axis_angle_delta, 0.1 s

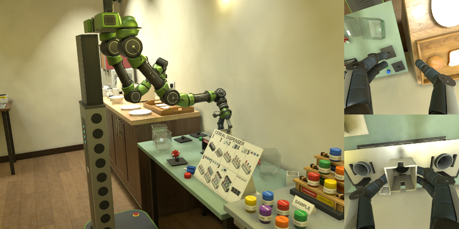R 654 -300 935, 1 0 -100, 0 100 0, 52, tips 0 -35 145, 12 35 146, -12 35 146. L 505 367 1131, 0 0 -100, 32 95 1, 59, tips 0 38 145, 12 -38 146, -12 -38 147. Base. Camera -431 -1948 1494, 39 89 -22, 91 -41 -4

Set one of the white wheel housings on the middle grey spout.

right position: 0.0 -0.1 -1.4; rotation: 0.93 -0.37 0.02 0.4; gripper: 3.7; thumb: 0.0 2.2 -0.6; index: 0.0 -1.8 -0.4; middle: 0.0 -1.8 -0.4
left position: 0.0 0.0 0.0; gripper: 6.0; thumb: 0.0 0.0 0.0; index: 0.0 0.0 0.0; middle: 0.0 0.0 0.0
base: 0.0 0.0 0.0
